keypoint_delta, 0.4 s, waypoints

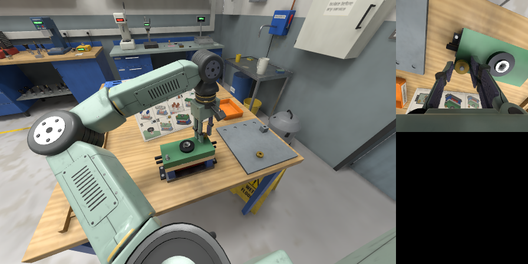R 24 353 374, 0 100 0, -81 0 -59, 37. Base. Camera 496, 0 68 74, 100 0 0

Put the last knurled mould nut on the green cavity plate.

R522462499502499514497500491 B500500500
